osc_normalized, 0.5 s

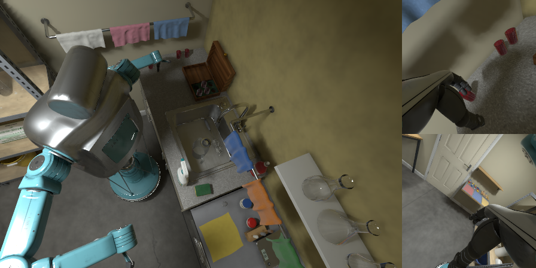R 291 -402 332, 0 0 -100, -82 -58 0, 96, tips 15 -12 123, 21 106 124, 4 106 125. L -82 674 104, 1 0 -100, 64 -77 0, 63, tips 15 -8 125, 21 -86 126, 4 -86 125. Base. Camera 470 -226 1278, -3 42 -91, 91 39 15

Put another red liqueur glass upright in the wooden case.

[0.000, 0.000, 0.000, 0.000, 0.000, 0.000, -1.00, 0.000, 0.000, 0.000, 0.000, 0.000, 0.000, 0.000, 0.000, 0.000, -0.232, 0.099, -0.044, 0.000, 0.000, 0.015, -0.33, 0.000, 0.000, 0.000, 0.000, 0.000, 0.000, 0.000, 0.000, 0.000, 0.000, 0.000, 0.000]
